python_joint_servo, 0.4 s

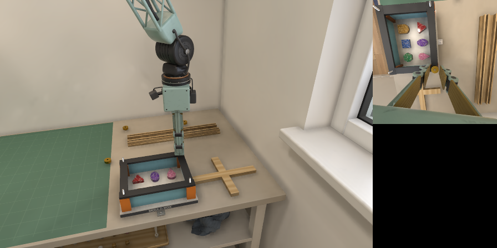R joints 5 45 104 0 31 -137, 796 -63 905, 0 0 -100, 74 67 0, 33. Torso joints 167. Base. Camera 263 -578 1404, 65 58 -48, 66 -75 -3
arm.servo_j([0.081, 0.783, 1.820, -0.001, 0.542, -2.383])
arm.gripper.move(0.033)
torso.move(0.167)
base.move(0.000, 0.000, 0.000)

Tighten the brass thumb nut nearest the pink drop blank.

arm.servo_j([0.081, 0.783, 1.819, -0.002, 0.543, -2.456])
arm.gripper.move(0.000)
